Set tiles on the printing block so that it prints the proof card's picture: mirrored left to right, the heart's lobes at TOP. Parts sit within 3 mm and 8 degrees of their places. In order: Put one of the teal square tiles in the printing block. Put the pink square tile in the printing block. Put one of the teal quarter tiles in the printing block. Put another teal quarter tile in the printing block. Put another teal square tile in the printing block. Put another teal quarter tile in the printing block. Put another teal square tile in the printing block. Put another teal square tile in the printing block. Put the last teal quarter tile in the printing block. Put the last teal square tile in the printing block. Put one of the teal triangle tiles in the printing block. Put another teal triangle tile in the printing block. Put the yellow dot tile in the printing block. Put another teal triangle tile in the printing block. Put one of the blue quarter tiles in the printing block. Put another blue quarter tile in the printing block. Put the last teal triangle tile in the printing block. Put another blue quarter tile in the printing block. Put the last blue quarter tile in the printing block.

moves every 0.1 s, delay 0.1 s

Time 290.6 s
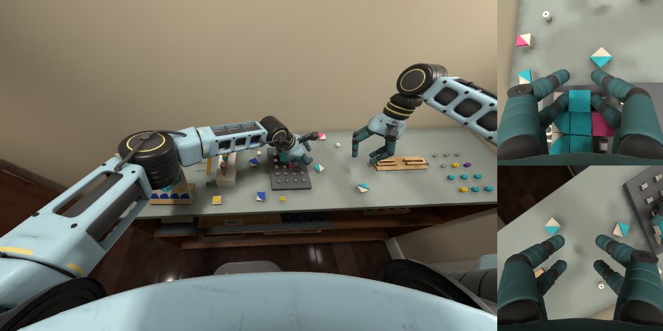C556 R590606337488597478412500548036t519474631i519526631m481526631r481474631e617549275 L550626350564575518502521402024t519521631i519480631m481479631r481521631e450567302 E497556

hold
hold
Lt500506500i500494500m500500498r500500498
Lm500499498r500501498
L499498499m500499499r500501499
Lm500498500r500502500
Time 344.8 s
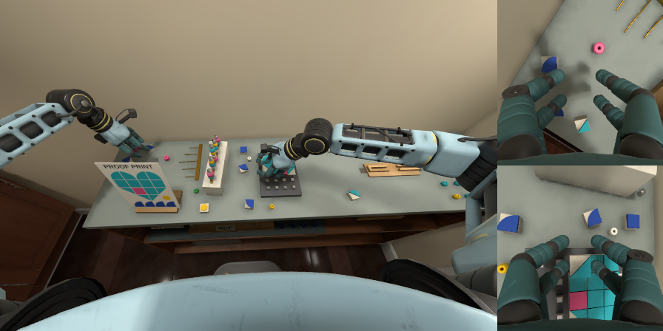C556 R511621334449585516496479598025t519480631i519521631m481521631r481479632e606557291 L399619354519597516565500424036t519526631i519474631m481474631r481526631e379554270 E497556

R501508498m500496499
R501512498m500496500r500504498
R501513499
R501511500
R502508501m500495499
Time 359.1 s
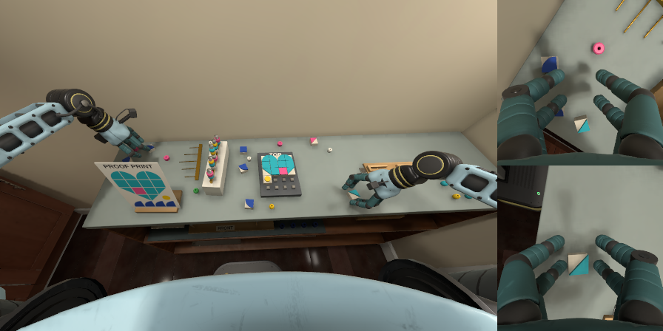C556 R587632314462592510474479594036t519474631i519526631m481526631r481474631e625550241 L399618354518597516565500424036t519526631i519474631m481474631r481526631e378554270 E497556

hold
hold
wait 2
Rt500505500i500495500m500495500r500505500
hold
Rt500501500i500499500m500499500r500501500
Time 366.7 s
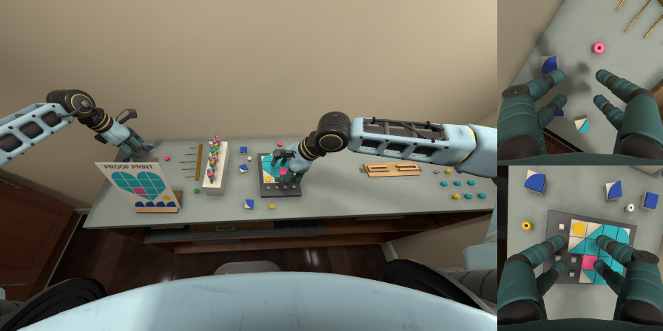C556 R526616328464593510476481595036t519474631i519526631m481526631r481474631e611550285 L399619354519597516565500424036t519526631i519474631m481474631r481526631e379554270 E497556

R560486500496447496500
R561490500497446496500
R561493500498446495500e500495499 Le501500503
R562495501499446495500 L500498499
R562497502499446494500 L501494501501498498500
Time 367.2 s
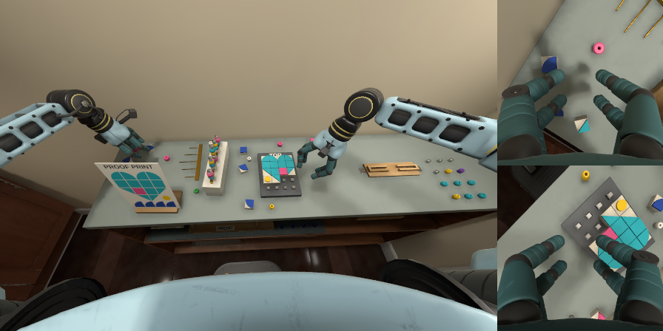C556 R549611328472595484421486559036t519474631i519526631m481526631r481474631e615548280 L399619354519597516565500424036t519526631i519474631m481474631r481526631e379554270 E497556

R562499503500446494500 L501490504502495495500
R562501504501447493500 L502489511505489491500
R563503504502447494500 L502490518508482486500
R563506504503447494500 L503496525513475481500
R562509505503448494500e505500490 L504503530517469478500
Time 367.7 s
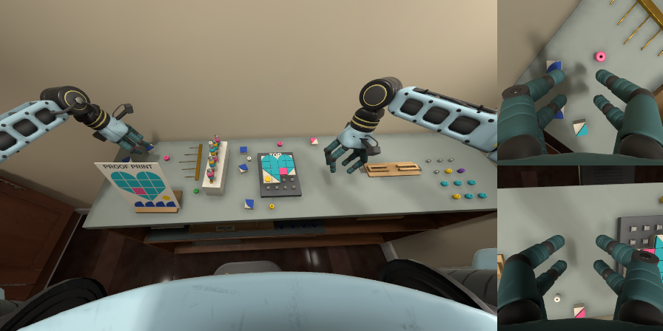C556 R572610329494596473400492494036t519474631i519526631m481526631r481474631e616547279 L399616357524595522572498430036t519526631i519474631m481474631r481526631e378553269 E497556

R555513505503453495500e506499489 L503511529518469479500
R547516505503460496500 L503517525517472482500
R535518503503470497500 L502520518514479487500
R524518502502479498500 L502520511510486492500
R514513501 L501514505506492496500
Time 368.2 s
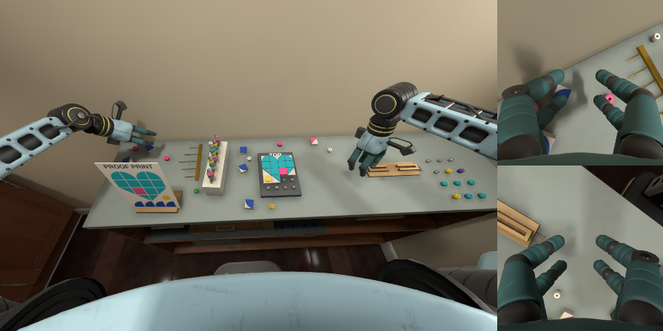C556 R593615331513597479420498440036t519474631i519526631m481526631r481474631e618548274 L401620368533580550590489459036t519526631i519474631m481474631r481526631e377557266 E497556

R507508500501494499500
hold
hold
L500500499
hold
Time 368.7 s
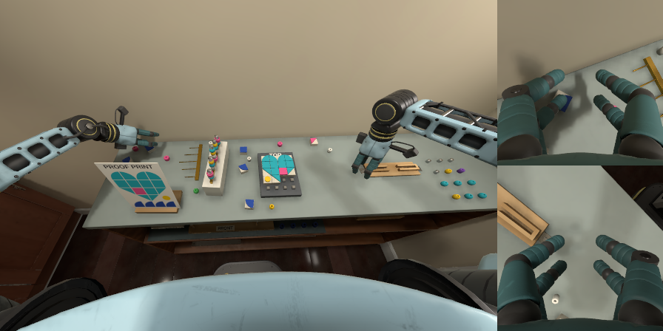C556 R596619332516597482427500432036t519474631i519526631m481526631r481474631e619549273 L401623370532576556593487465036t519526631i519474631m481474631r481526631e377559266 E497556

L500501499
L500505499
L500511499
L500514499
L499515499
L499512499
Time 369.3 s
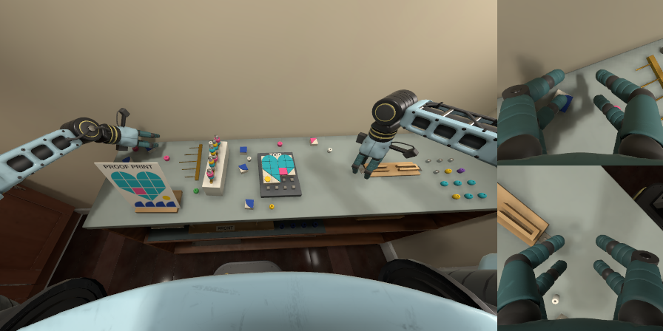C556 R596619332517597482427500432036t519474631i519526631m481526631r481474631e618549273 L401626370532576556593487465036t519526631i519474631m481474631r481526631e377560266 E497556

L499508498
L499504495
L498502492
L495501486m500499500
L494501482
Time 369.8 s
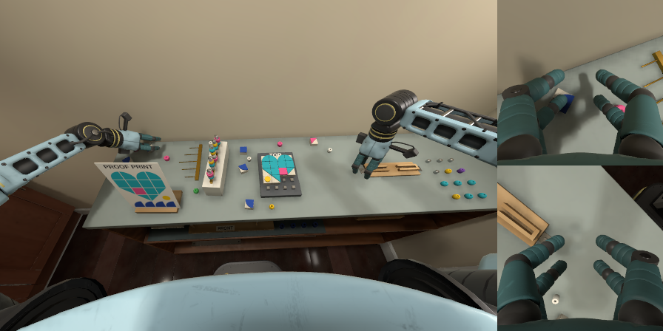C556 R596619332517597482427500432036t519474631i519526631m481526631r481474631e618549273 L400629369532576557593487465036t519526631i519474631m481475631r481526631e378561266 E497556

L493501481
L494500484
L496498489m500498501
L498495493
L499488496m500498501
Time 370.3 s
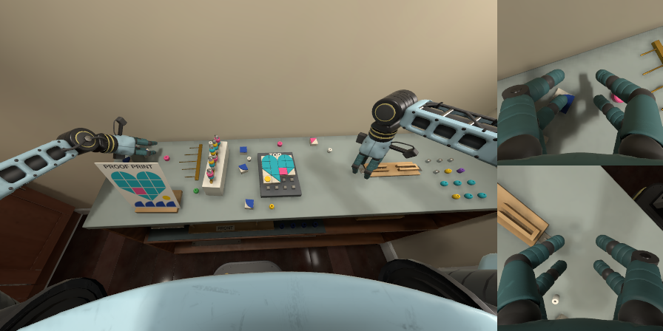C556 R596619332517597482427500432036t519474631i519526631m481526631r481474631e618549273 L398629364532576557593488465036t519526631i519474631m481475631r481526631e375560261 E497556

L500483498
L500484499m500501500
hold
hold
hold
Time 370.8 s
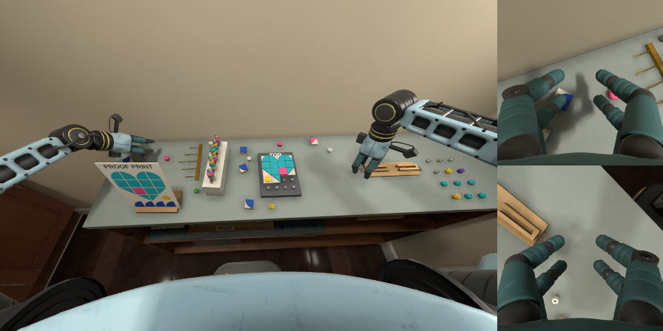C556 R596619332517597482427500432036t519474631i519526631m481526631r481474631e618549273 L398625363532576557593487465036t519526631i519474631m481474632r481526631e374558259 E497556

hold
L500495500497497500500
L500490501494492501500
L499484501488485502500
L497479500484478503500
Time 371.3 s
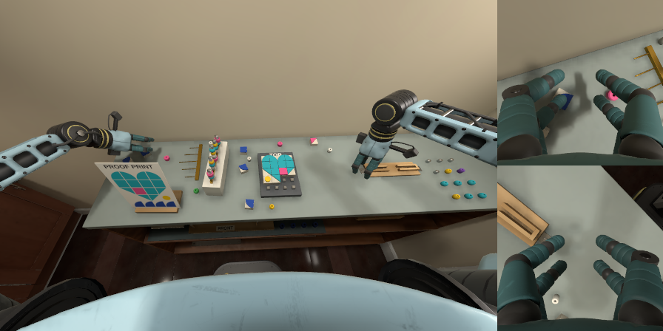C556 R596619332517597482427500432036t519474631i519526631m481526631r481474631e619549273 L398623363529578555594486469036t519526631i519474631m481474631r481526631e375558260 E497556

L492478498481468503500
L488481496479459503500
L483492499481451503500
L482504503484447504500
L484514507488450505500e519501537
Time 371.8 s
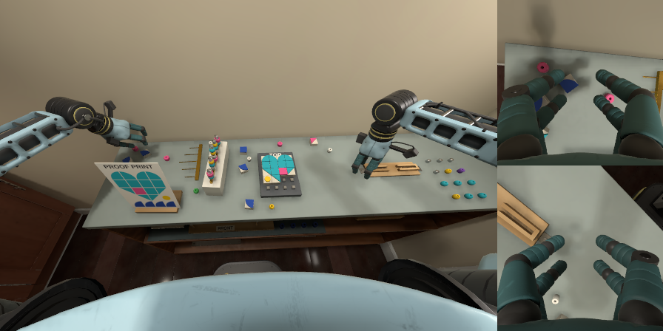C556 R596619332517597482427500432036t519474631i519526631m481526631r481474631e618549273 L394617363505591541598487518036t519526631i519474631m481474631r481526631e376554265 E497556

L489520509491456506500
L493519509494466507500
L496517507496475507500
hold
L499506501
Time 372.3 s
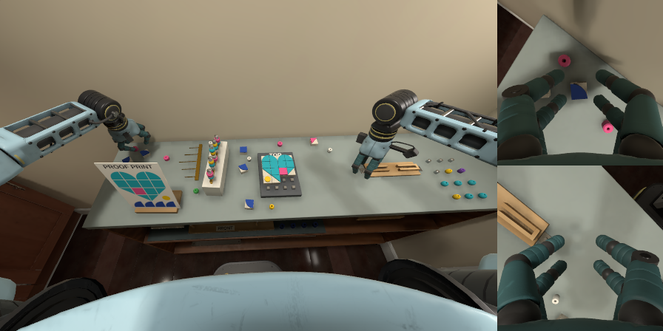C556 R596619331517597482427500432036t519474631i519526631m481526631r481474631e618549273 L389624366480594527577498564036t519526631i519474631m481474631r481526631e383555277 E497556

hold
L500501499500499501500
hold
hold
hold
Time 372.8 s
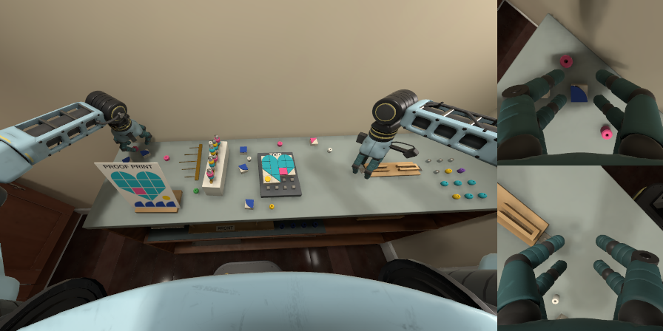C556 R596619331517597482427500432036t519474631i519526631m481526631r481474631e619549273 L389625366477594526575500567036t519526631i519474631m481474631r481526631e385556279 E497556

L500504498
L500510498
L499517498
L499522499
L500523499
L500520499
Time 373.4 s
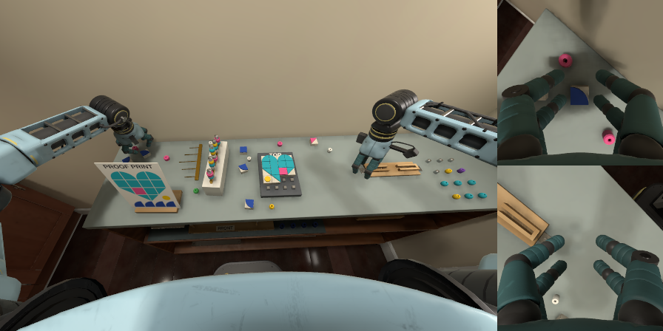C556 R596619331517597482427500432036t519474631i519526631m481526631r481474631e618549273 L389629366477594526574500567036t519526631i519474631m481474631r481526631e385557279 E497556

L501514498
hold
hold
hold
L500500499
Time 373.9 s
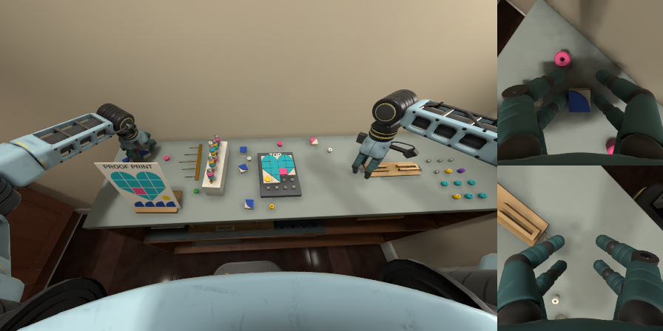C556 R596619331517597482427500432036t519474631i519526631m481526631r481474631e618549273 L389635366477594526575500567036t519526631i519474631m481474631r481526631e386559280 E497556

hold
Lt500495500i500505500m500505500r500496500
hold
Li500505500r500496500
Lt500496499i500505499m500506498r500495499
L500498499t500491497i500513496m500514495r500487496
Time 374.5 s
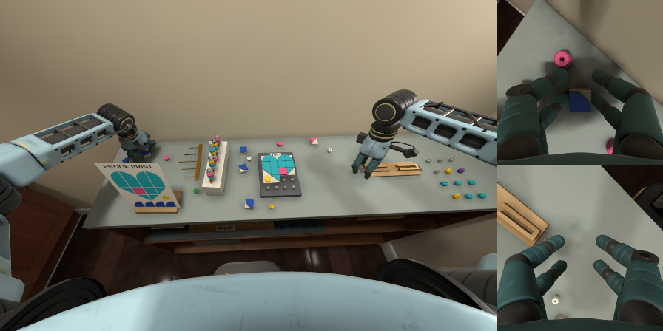C556 R596619331517597482427500432036t519474631i519526631m481526631r481474631e618549273 L389635366477594526575500567026t519521631i519478631m481478631r481523631e386560280 E497556

L500491499t500501500i500500501m500501500r500498500
L500482499t500503501i500497501r500499501
L503469498m500499501
L508458497
L522448493500502500500r500498500
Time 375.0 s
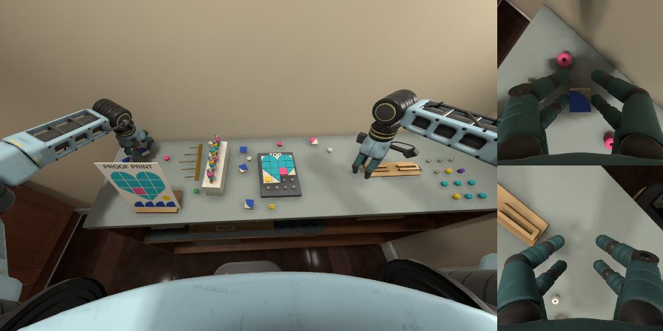C556 R596619331517597482427500432036t519474631i519526631m481526631r481474631e619549273 L389629366477594526575500567024t519521631i519480631m481478632r481522632e385558279 E497556

L536441488500503500500m500501499r500498500
L550439484500506500500r500497500
L558440480500508500500m500502499
L564444478499509500500r500498499
Re499500503 L567448477499510499500r500498499e507481509
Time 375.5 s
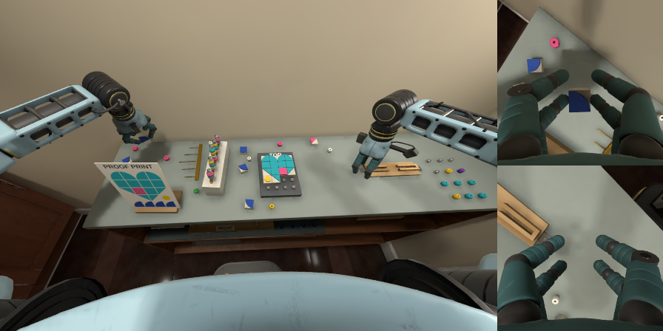C556 R596619331517597482427500432036t519474631i519526631m481526631r481474631e618549273 L405608361479594528578499562025t519521631i519479631m481478631r481521632e383551277 E497556

L570452476498511499500m500503499
L572456475498512499500r500498499
L575460474498513499500
L577465473498514499500
L579470473498514499500
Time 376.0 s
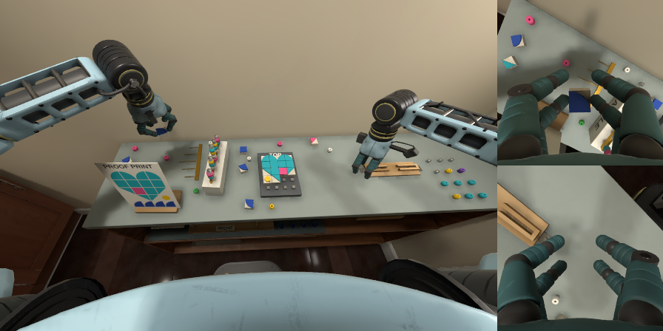C556 R596619331517597482427500432036t519474631i519526631m481526631r481474631e618548273 L432590353483594530587500550025t519521631i519479631m481478631r481521631e386545281 E497556

L580477472498514499500m500503500
L582485471499514499500r500497499
L583493471499514499500e541492531
L582502471500514499500e547495531
L581512471500514499500m500504499e549498529
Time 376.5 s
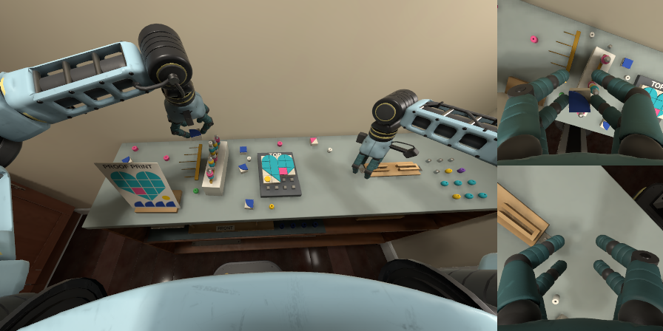C556 R596619331517597482427500432036t519474631i519526631m481526631r481474631e618548273 L462583343489595531594500533025t519521631i519479631m481478631r481521631e398541292 E497556

L579522471500514499500
L576531472500513499500
L572540473500513499500
L568548474500512499500m500504499
L563555476501511499500
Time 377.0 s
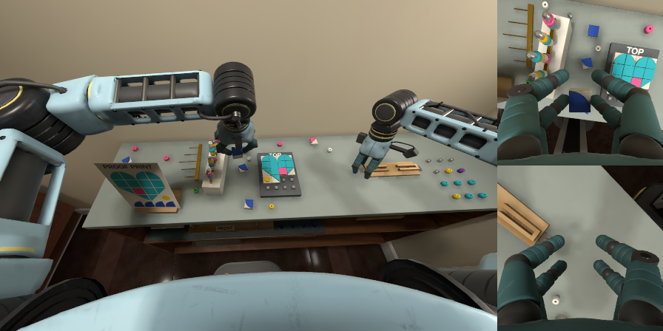C556 R596619331517597482427500432036t519474631i519526631m481526631r481474631e618548273 L492593333494595532599500516025t519521631i519479631m481479631r481521631e417542302 E497556

L557560478501510499500
L547559481502508499500
L537554485
L526544489501504499500m500504499
L517533492
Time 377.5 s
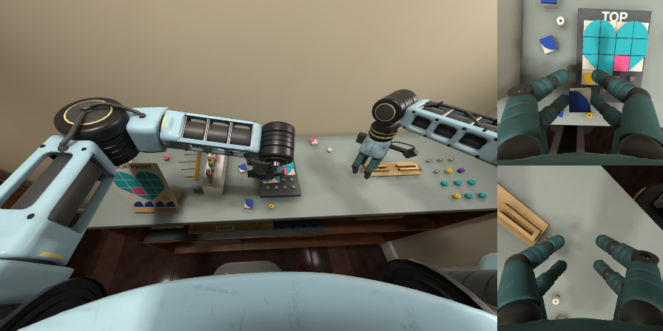C556 R596619331517597482427500432036t519474631i519526631m481526631r481474631e618548273 L511614326498594534600500506025t519521631i519479631m481479631r481521631e435552306 E497556

L509521495501502500500r500496499
hold
Lm500505498
hold
hold
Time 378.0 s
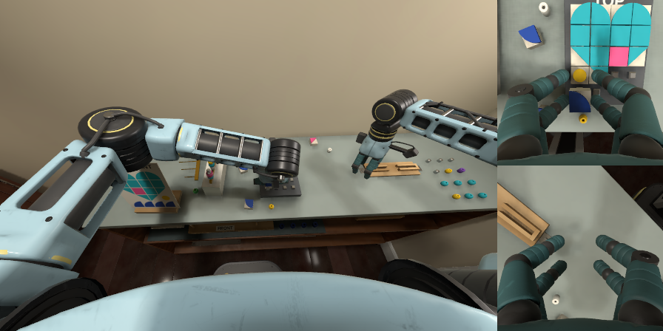C556 R596619331517597482427500432036t519474631i519526631m481526631r481474631e618548273 L515621324498594534600500504025t519521631i519479631m481479631r481521631e440556306 E497556

hold
Lm500504499
hold
L498500499
L497500499
hold
Lr500495499
L499499499
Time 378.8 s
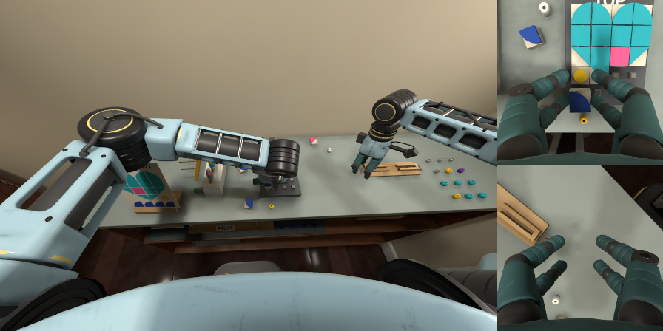C556 R596619331516597482427500432036t519474631i519526631m481526631r481474631e618548273 L514622325498594534600500504025t519521631i519479631m481479631r481521631e440556306 E497556

hold
Lm500504500
L499500499
L499504499500501499500
L500509499
L500512499500502500500
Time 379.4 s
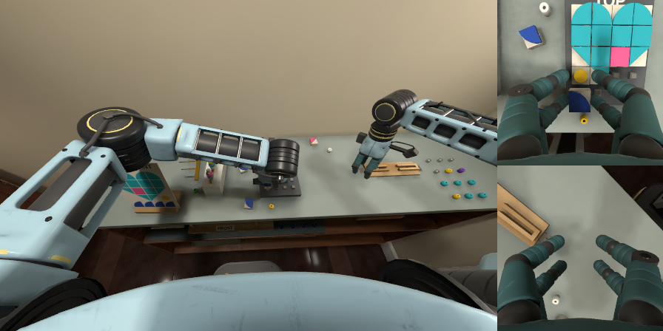C556 R596619331516597482427500432036t519474631i519526631m481526631r481474631e618548273 L514622325499594534600500503025t519521631i519479631m481479632r481521631e440556306 E497556

L500513499500501500500
L499512500m500505498
L499510501
L499508501
L499506500
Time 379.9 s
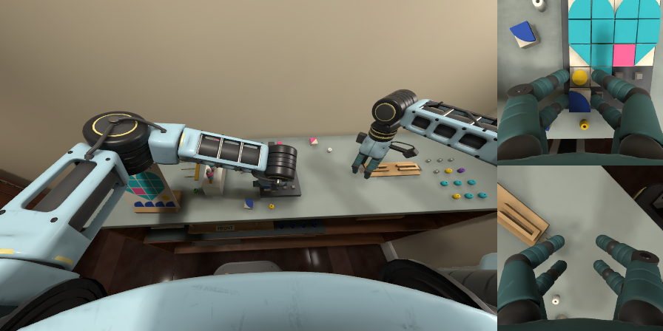C556 R596619331516597482427500432036t519474631i519526631m481526631r481474631e618548273 L515627325499594534600500502025t519521631i519479631m481479631r481521631e440558305 E497556

L499504499
hold
hold
hold
hold
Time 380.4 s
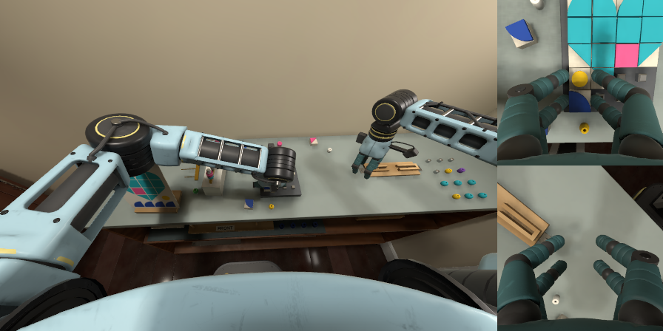C556 R596619331516597482427500432036t519474631i519526631m481526631r481474631e618548273 L515628325499594534600500502025t519521631i519479631m481479631r481521631e440559305 E497556

Lt500505500i500495500m500499499r500501499
Lm500498499r500502499
Lm500497499r500503499
Lm500497500r500503500
hold
Lm500498501r500502501
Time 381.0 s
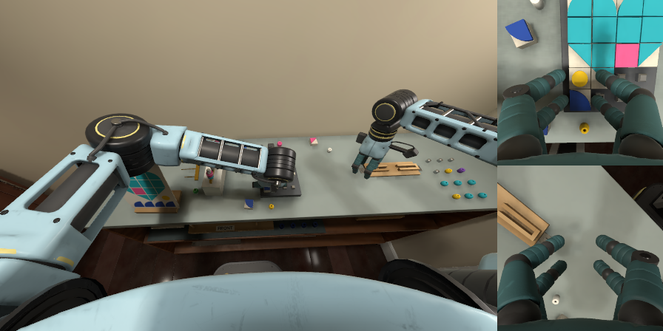C556 R596619331516597482427500432036t519474631i519526631m481526631r481474631e618548273 L515628325499594534600500502035t519526631i519475631m481476630r481524630e440559305 E497556

L499495499
L499488499r500502501
L498475499
L495462500500501500500r500501500
L487449502500502501500
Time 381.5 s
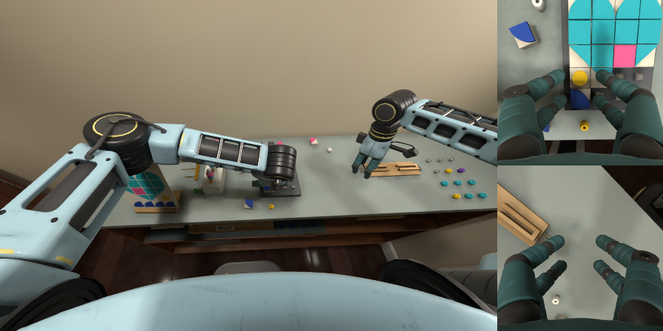C556 R596619331516597482427500432036t519474631i519526631m481526631r481474631e618548273 L515626325499594534600500502035t519526631i519474631m481474631r481526631e440558305 E497556

L475438505499504502500
L460434509499507503500
L446435512499510503500
L435442514500513504500
L427451515500514504500
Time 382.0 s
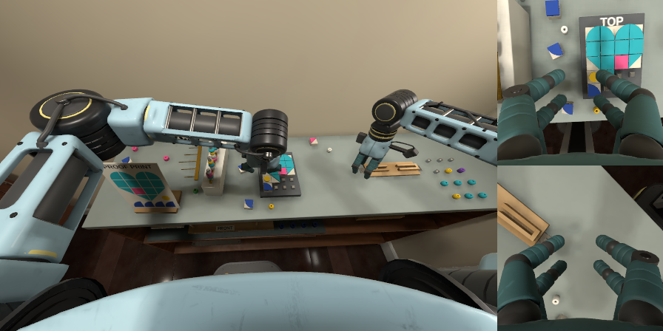C556 R596619331516597482427500432036t519474631i519526631m481526631r481474631e618548273 L505604328500594534600502496035t519526631i519474631m481474631r481526631e428547305 E497556

L421459516500515505500
L417466517500516505500
L414473518501516505500
L413479518501517504500
L411485517501517504500
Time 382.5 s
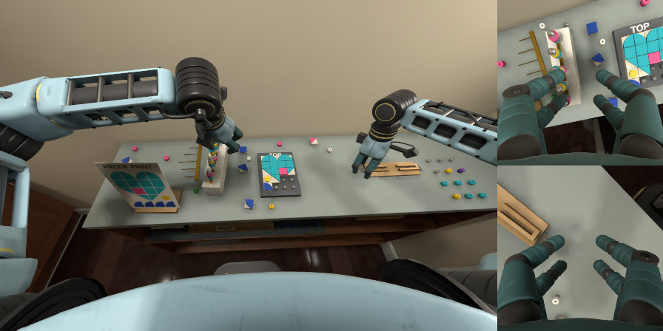C556 R596619331516597482427500432036t519474631i519526631m481526631r481474631e618548273 L476588334502594534597507476035t519526631i519474631m481474631r481526631e402540295 E497556

L411491517501517504500
L410498517502517504500
L410505517502517504500
L411511517502516504500
L412517516502516504500
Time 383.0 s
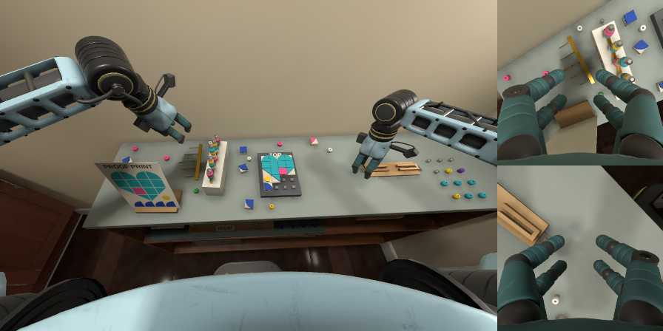C556 R596619332516597482427500432036t519474631i519526631m481526631r481474631e618548273 L443585342506594535589511455035t519526631i519474631m481474631r481526631e381543275 E497556

L414523516503516504500
L416529515503516504500
L418536515503515504500
L421542514503515504500
L426549513503514503500
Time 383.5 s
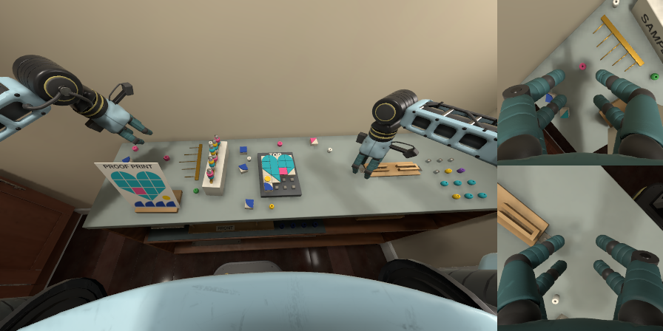C556 R596619332516597482427500432036t519474631i519526631m481526631r481474631e618548273 L411594349510593536577516438035t519526631i519474631m481474631r481526631e374548259 E497556

L432556513503512503500e499508498
L442559510503510502500
L454557508502507502500
L468549505502505502500
L480540503
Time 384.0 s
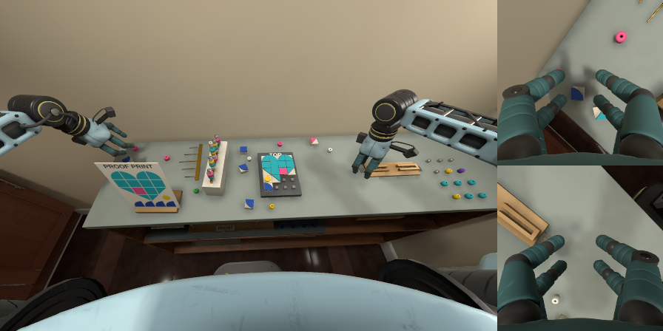C556 R596619332517597482427500432036t519474631i519526631m481526631r481474631e619548273 L386614354513592536566519427035t519526631i519474631m481474631r481526631e373551258 E497556

L490528501
L496516500
L499507500
hold
hold
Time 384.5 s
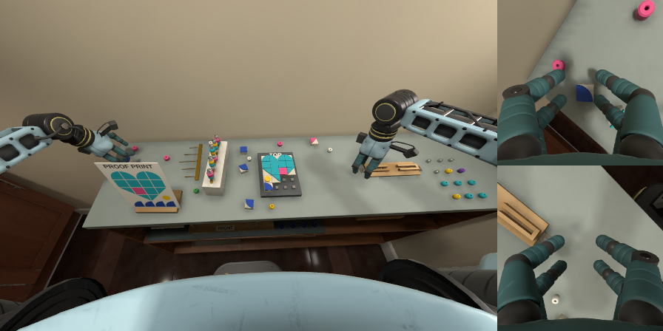C556 R596619332517597482427500432036t519474631i519526631m481526631r481474631e619548273 L381625355513592537564521426035t519526631i519474631m481474631r481526631e374554260 E497556

hold
hold
hold
L501499499
L502499499
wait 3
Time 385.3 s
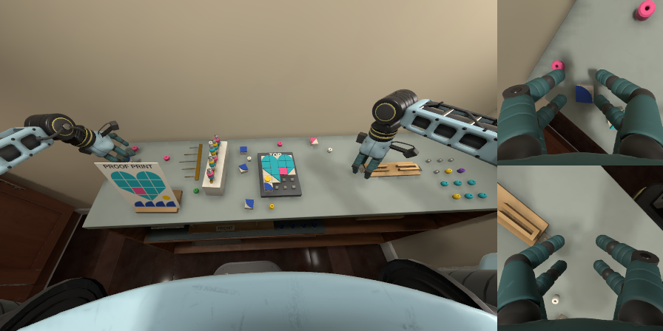C556 R596619332517597482427500432036t519474631i519526631m481526631r481474631e619548273 L381625355513592537564521426035t519526631i519474631m481474631r481526631e374554260 E497556

hold
L500503499
L500509499500499500500
L500516499
L500521499
L500521499
L500519499
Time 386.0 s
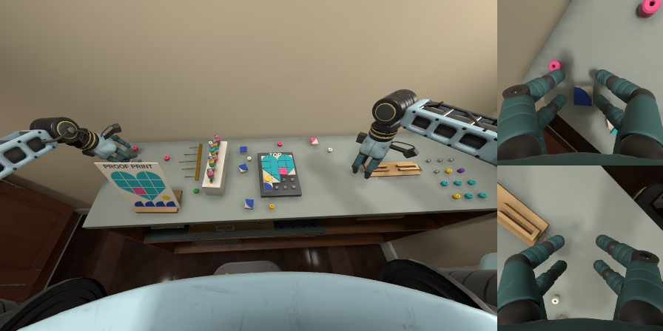C556 R596619332517597482427500432036t519474631i519526631m481526631r481474631e619548273 L381629355513592537564521426035t519526631i519474631m481474631r481526631e375555261 E497556

L500512499
hold
hold
hold
hold
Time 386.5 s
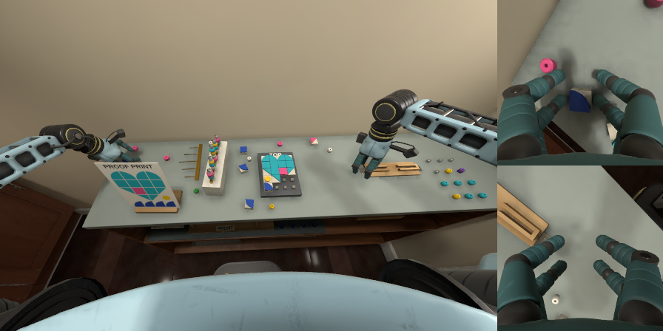C556 R596619332517597482427500432036t519474631i519526631m481526631r481474631e619548273 L381634355513592537564521426035t519526631i519474631m481474631r481526631e375557262 E497556

Lt500497499i500505499m500505499r500495499
Lt500487496i500519494m500519494r500481494
Lt500477492i500533486m500533486r500467486
Lt500473487i500538477m500539477r500461477
Lt500485493i500522487m500534482r500466482
Lt500513505i500481508m500498501r500501501
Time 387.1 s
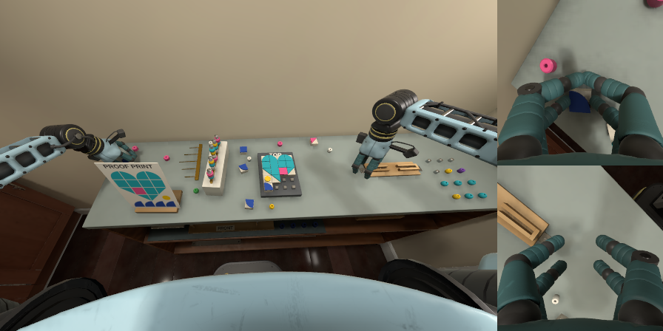C556 R596619332517597482427500432036t519474631i519526631m481526631r481474631e619548273 L381634355513592537564521426000t519508625i519498622m481481630r481520630e375557262 E497556

L500495499t500514506i500480509m500497502r500501502
L500488499
L501475499t500505502i500490503
L502462499
L508447497500499500500m500501500
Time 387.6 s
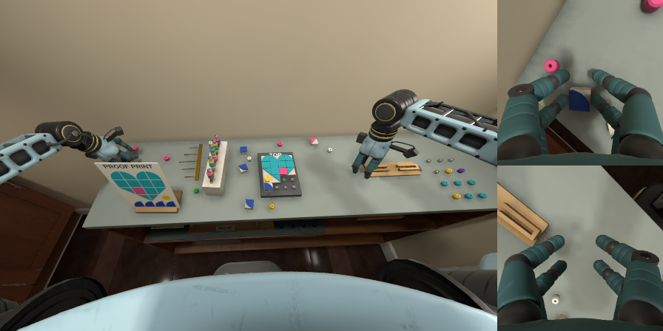C556 R596619332517597482427500432036t519474631i519526631m481526631r481474631e619548273 L381630355513592537564521426026t519522631i519479631m481477632r481522632e375556261 E497556

L518434495500497500500t500499500i500501500m500502500
L532428492500495500500i500501500
L546429490500492500500r500498499
L558435487500490500500m500502499
Re500500501 L567442486500488500500e501486504
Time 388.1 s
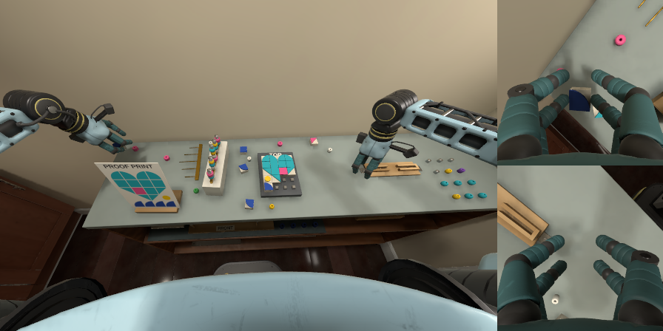C556 R596619332517597482427500432036t519474631i519526631m481526631r481474631e619548273 L391606353510592538568521430025t519521631i519479631m481478632r481522632e373550256 E497556

L573450484500487500500m500503499r500498499
L578457483500486499500
L582464482500486499500
L584469482500485499500
L586474482500485500500m500503499r500497499e523487548
